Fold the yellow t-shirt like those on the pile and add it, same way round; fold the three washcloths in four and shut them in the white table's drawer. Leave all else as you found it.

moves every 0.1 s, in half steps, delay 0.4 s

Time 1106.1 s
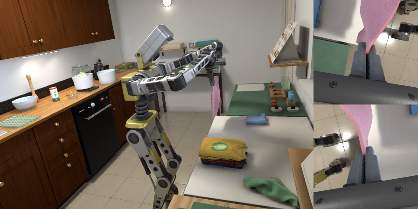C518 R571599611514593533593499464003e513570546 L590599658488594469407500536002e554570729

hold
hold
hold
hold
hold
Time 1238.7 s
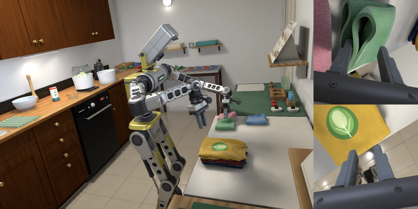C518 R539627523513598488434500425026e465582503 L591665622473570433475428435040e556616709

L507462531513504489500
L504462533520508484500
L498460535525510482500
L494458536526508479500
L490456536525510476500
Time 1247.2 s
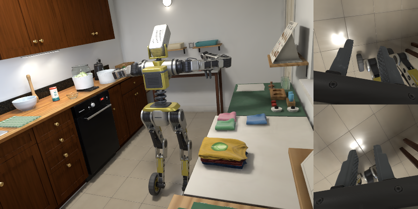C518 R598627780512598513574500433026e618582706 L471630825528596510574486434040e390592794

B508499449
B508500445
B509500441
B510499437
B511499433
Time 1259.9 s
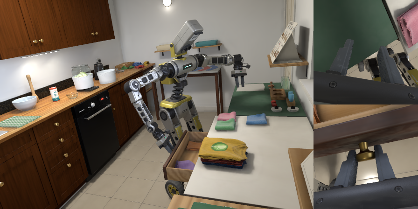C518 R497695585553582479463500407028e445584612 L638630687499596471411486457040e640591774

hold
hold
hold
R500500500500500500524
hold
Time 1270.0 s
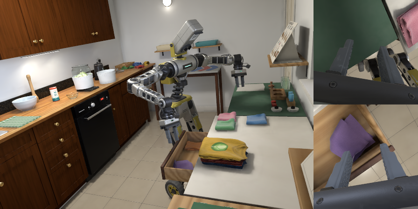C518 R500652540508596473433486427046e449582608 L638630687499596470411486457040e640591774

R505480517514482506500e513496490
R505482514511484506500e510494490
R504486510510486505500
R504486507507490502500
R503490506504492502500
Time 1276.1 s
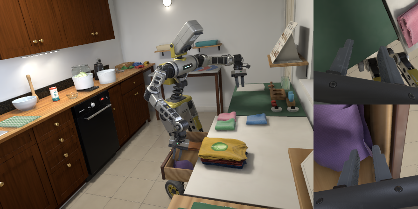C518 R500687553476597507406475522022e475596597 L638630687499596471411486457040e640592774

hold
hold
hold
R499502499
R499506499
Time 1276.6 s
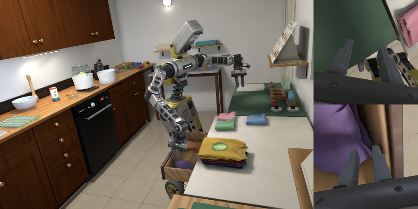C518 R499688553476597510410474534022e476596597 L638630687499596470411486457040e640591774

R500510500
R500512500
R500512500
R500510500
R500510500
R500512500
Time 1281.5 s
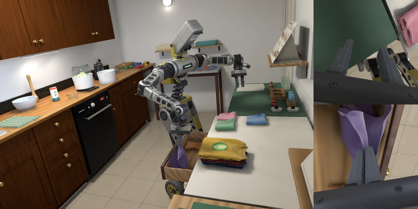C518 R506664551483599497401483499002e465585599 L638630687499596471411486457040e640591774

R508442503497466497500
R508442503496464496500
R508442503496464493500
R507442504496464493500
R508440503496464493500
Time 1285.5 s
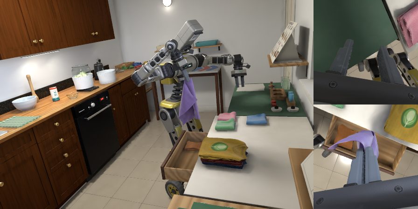C518 R531579577532595499523491403002e460569602 L638630687499596471411486457040e640591774

hold
hold
hold
hold
hold
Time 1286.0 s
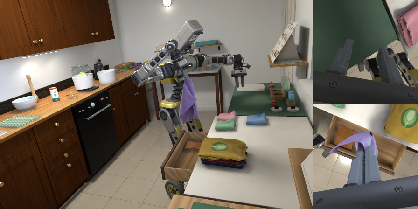C518 R531579577532595499523491403002e460569602 L638630687499596471411486457040e640591774

hold
hold
hold
B500500503
B500500514
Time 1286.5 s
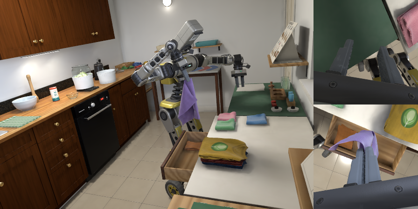C518 R531579577532595499523491403002e460569602 L638630687499596471411486457040e640591774

B500500530
R504500502 L501500501 B500500545
B500500556
R503500500 L500500503 B500500564
B500500569
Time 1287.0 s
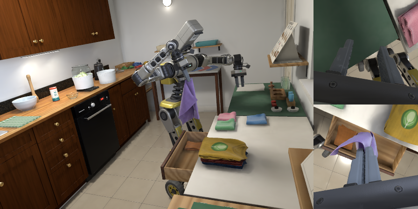C518 R533579577532595500525491403002e462570601 L639630689500596471412486455040e639591776

B500500571
B500500568
B500500560
L500500500 B500500550
B500500538
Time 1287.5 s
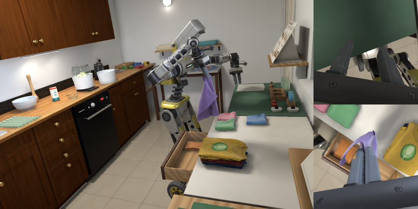C518 R563579582532595507545491411002e489569590 L642630714506596471423486438040e623591799

B500500523
R497500499 L501500497
hold
hold
hold
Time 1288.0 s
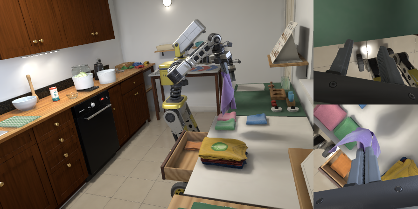C518 R591579594529595513563491422002e516569585 L640630739512595473438486423040e603591819

L500500500
hold
hold
hold
hold
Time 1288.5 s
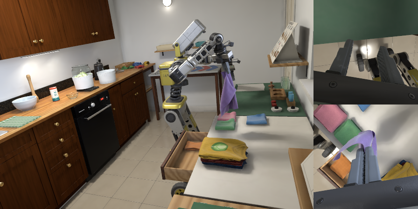C518 R592579595529595513564491423002e518569585 L639630741512596473439486422040e602591819

hold
hold
hold
hold
hold
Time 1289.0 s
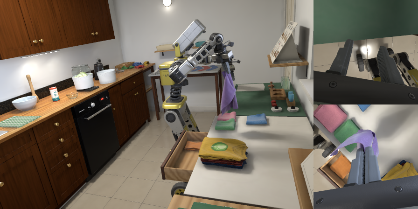C518 R592579595529595513564491423002e518569585 L639630741512596473439486422040e602591819

hold
hold
hold
hold
hold
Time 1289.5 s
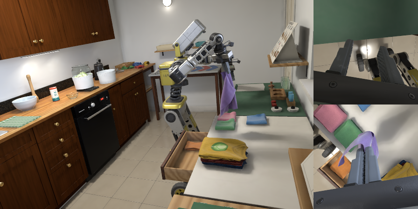C518 R592579595529595513564491423002e518569585 L639630741512596473439486422040e602591819

hold
hold
hold
hold
hold
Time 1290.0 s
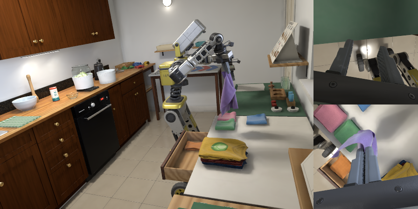C518 R592579595529595513564491423002e518569585 L639630741512596473439486422040e602591819

hold
hold
hold
hold
hold
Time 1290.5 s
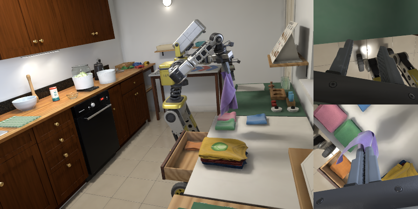C518 R592579595529595513564491423002e518569585 L639630741512596473439486422040e602591819

hold
hold
hold
hold
hold
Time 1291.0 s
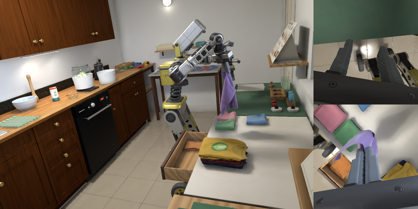C518 R592579595529595513564491423002e518569585 L639630741512596473439486422040e602591819

hold
hold
hold
hold
hold
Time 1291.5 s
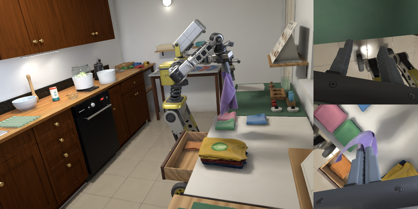C518 R592579595529595513564491423002e518569585 L639630741512596473439486422040e602591819

hold
hold
hold
hold
hold
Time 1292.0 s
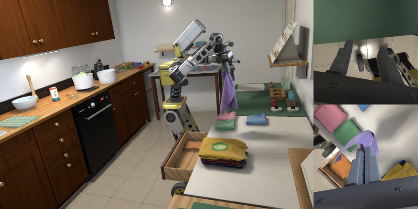C518 R592579595529595513564491423002e518569585 L639630741512596473439486422040e602591819

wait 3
R506500506500502500500 L502494493497500497500
R515500514500504500500 L502488487496502495500
R518502518500504500500 L501486483494502494500
R518502518500506500500 L502486480494502494500
R518500519500506500500 L504484480493504492500
R522500523500506500500 L504480478493504492500
R525502526500508500500 L503480476491504490500
R527502527500508500500 L504478472491504490500
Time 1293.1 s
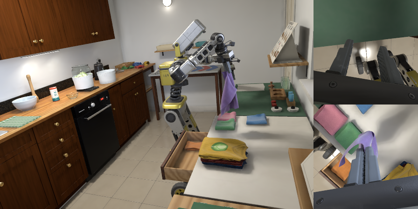C518 R595579597530595513562491422002e520569585 L640628738515594470438486423040e603591819

R530502529500508500500 L503476470490504488500
R533502532500510500500 L504474465488504487500
R536502535500510500500 L505472463488504487500
R539502538500510500500 L507468460487504485500
R541502540500512500500 L506466458486506483500
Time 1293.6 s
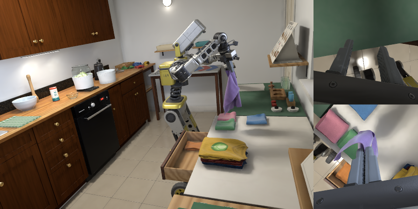C518 R601579603530595511556491418002e526568586 L641623732522590463434485426040e604591817

R543502543501514498500 L506466456485506484500
R545504545501514498500e543484516 L507462454485506484500
R545504545500512500500e546482519 L507462454484506482500
R546502547500512500500e551486522 L506462452484506482500
R548502548500514500500e552486526 L506462452484506482500
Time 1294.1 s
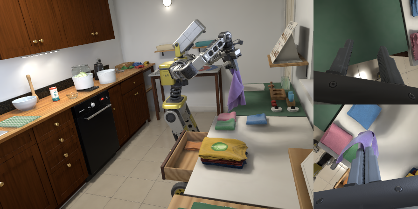C518 R611580613531595507548491413002e536565588 L642615721531582452429486431040e607592814

R548502546500514500500 L506462452484508482500
R546502547500514500500 L506462452484508482500
R545502545499514498500 L507462454484506482500
R543502543499512498500 L507464456484504482500
R542502542500512500500 L506466458485506484500
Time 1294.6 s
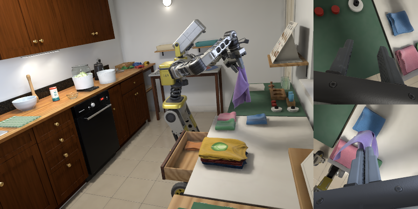C518 R624581625532595504536491407002e549561593 L643604708540568438423488437040e611594809

R539504540500512500500 L505468461487506485500
R536504535500510500500 L505470463487504485500
R533502532502510499500 L504472465488504487500
R530500530501510498500 L503474468488504489500
R528500529499508498500 L504476472490504488500
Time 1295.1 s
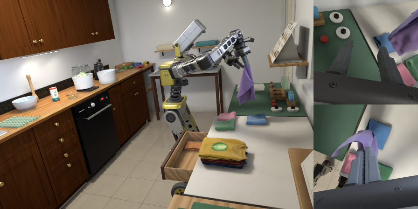C518 R636581637532595499524491403002e563558603 L645594696546551427418492443040e615596802

R527500525500506500500e521488529 L504480474491504490500e506500486
R523502522500506500500 L504482478493504492500
R518502519500506500500 L502482480493504492500
R518502519500506500500 L502484480493502492500
R518500518500506500500 L503486482494502494500
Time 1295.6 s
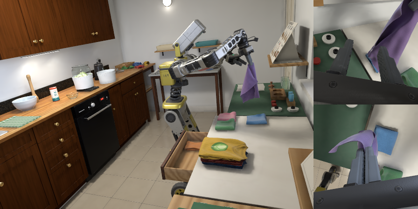C518 R645582646532595497515491402002e571557611 L646587687548537420415496447040e618599795

R515500514499504498500 L502488485494502494500
R509500510499502498500 L501492491
hold
hold
hold
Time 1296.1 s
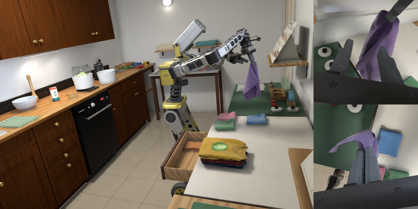C518 R651582652531595495509491401002e576555618 L647582681548528417413499450040e619599791

hold
hold
hold
hold
hold
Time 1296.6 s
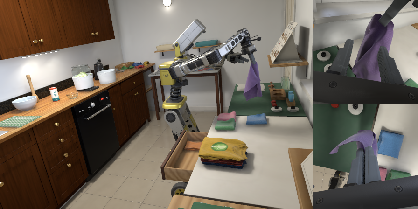C518 R652582653532595494508491401002e577555619 L647581680548526416413500450040e619599790

hold
hold
hold
L502500493
L506500486500502500500
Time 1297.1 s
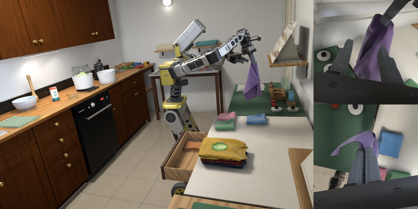C518 R652582653532595494508491401002e577555619 L647581680548526416413500450040e619599791

L509500481
L510502478501504502491
L512502471
L515502468502504499500
L517504466502504499500
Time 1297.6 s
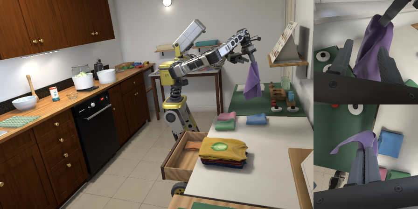C518 R652582653532595494508491401002e577555619 L648581678548526416413500451040e620600789

L519504465501504502500
L517506466
L515508468500502500500
L513508473
L512506478500500500494
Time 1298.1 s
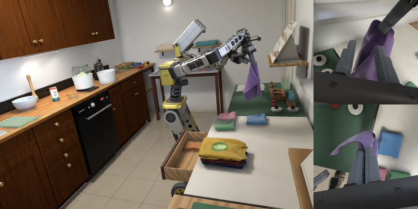C518 R652582653532595494508491401002e577555619 L651582671545527415411500454031e622599782

L509506483
L508506485
hold
hold
hold
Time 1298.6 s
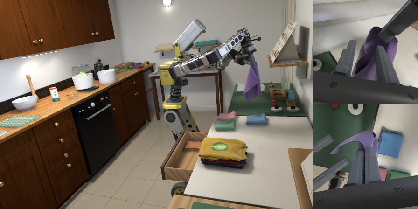C518 R652582653532595494508491401002e577555619 L655584662543528414411500455024e623599775

hold
L500500500500500500489
hold
hold
hold
L500500500500500500486
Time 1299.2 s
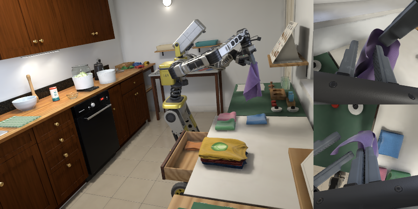C518 R652582653532595494508491401002e577555619 L656585660543528414411500455025e624599773

hold
hold
hold
hold
hold
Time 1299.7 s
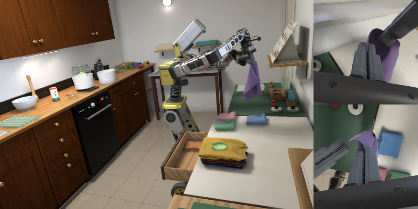C518 R652582653532595494508491401002e577555619 L656585660543528414411500455001e624599773

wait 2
R500500494501500502514
R500498487501500502522
R500494485
R496486489
R493474490 L499500504
R491464484 L497500509
R492460467 L489496520
R494462454 L485492527
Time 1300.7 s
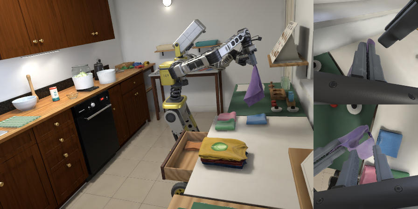C518 R652582651531595495509491401024e577555619 L656585660543528414411500455001e624599773

R496478466 L491496519
R498492488 L498500507
hold
hold
hold
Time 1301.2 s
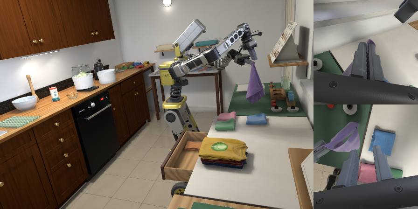C518 R650573644531595495509492401024e574552617 L654584664543528414411500455001e623599777

hold
R501502502 L502500499
hold
hold
hold
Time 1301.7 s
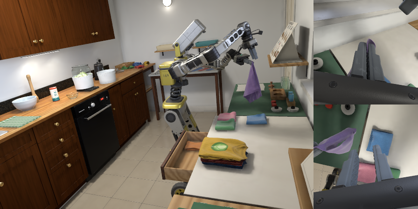C518 R650572642531595495509492401024e574551617 L654584665543528414411500455001e623599777

hold
hold
hold
hold
hold
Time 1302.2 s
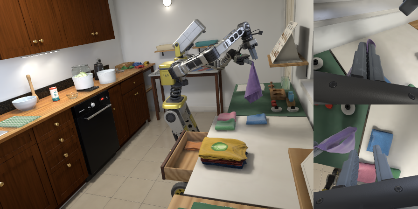C518 R650572642531595495509491401024e574551617 L654584665543528414411500455001e623599777

hold
hold
hold
hold
hold
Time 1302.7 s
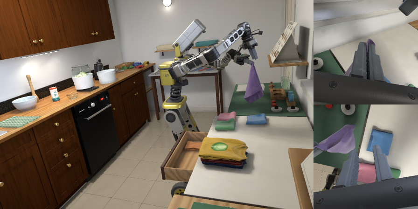C518 R650572642531595495509491401024e574551617 L654584665543528414411500455001e623599777

hold
hold
hold
hold
hold
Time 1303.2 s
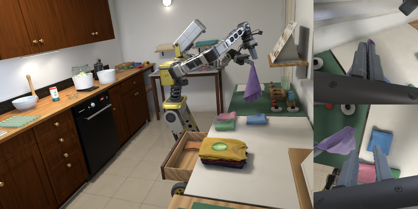C518 R650572642531595495509491401024e574551617 L654584665543528414411500455001e623599777

hold
hold
hold
hold
hold
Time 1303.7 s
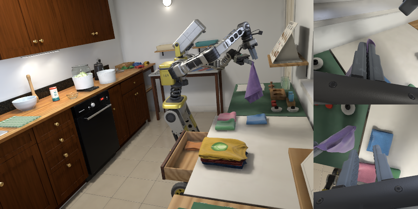C518 R650572642531595495509491401024e574551617 L654584665543528414411500455001e623599777

hold
hold
hold
hold
hold
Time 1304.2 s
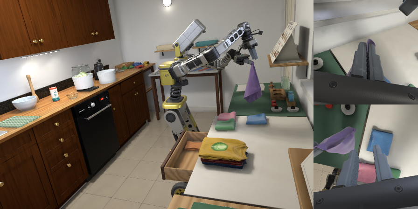C518 R650572642531595495509491401024e574551617 L654584665543528414411500455001e623599777

hold
hold
hold
hold
hold
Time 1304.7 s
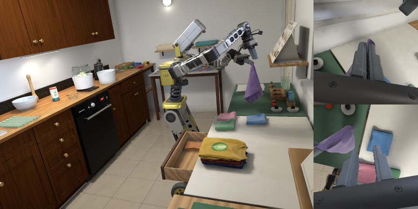C518 R650572642531595495509491401024e574551617 L654584665543528414411500455001e623599777

hold
hold
hold
hold
hold
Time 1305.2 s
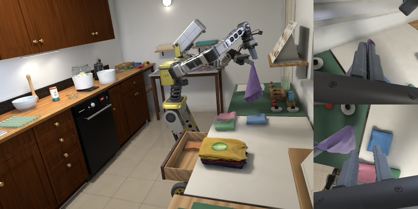C518 R650572642531595495509491401024e574551617 L654584665543528414411500455001e623599777

hold
hold
hold
hold
hold
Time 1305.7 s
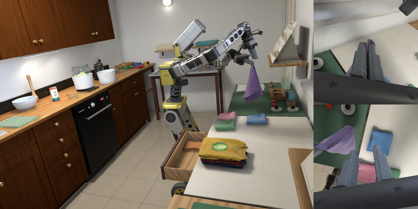C518 R650572642531595495509491401024e574551617 L654584665543528414411500455001e623599777

hold
hold
hold
hold
hold
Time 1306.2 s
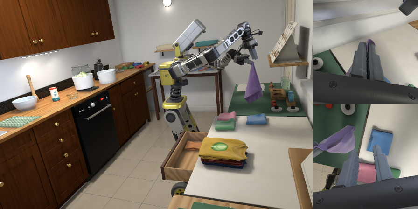C518 R650572642531595495509491401024e574551617 L654584665543528414411500455001e623599777

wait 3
R494504495501498496500 L501498502502498501500
R485510492501496491500 L500496506503496503500
R479512487503494491500 L500496506503496503500
R480512489505494490500e469514459 L500496506506494505500
R480514489505494490500e467514460 L500496508506494505500
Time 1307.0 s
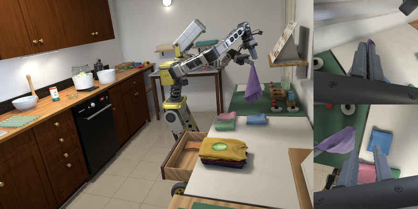C518 R650572642532595495509491401024e574551617 L654584665543528414411500455001e623599777

R476514491505492490500 L499498509506494506500
R474516491507490488500 L499496509506494506500
R474520489506490486510 L499496509506494506500
R473524487508490485500 L499496511509492508500
R472524490508488485500 L500494513509490508500
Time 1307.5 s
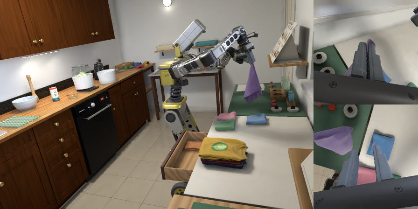C518 R644576639541591500513494401024e567555607 L654583667546534418413498451001e624597777

R469528493509488483500 L500494513509490508500
R467532493509486481500 L500496515509490510500
R467536495508486479500 L501494516512490511500
R466536500510486478510 L499494517512488511500
R465540502512484478500 L499492517512488511500
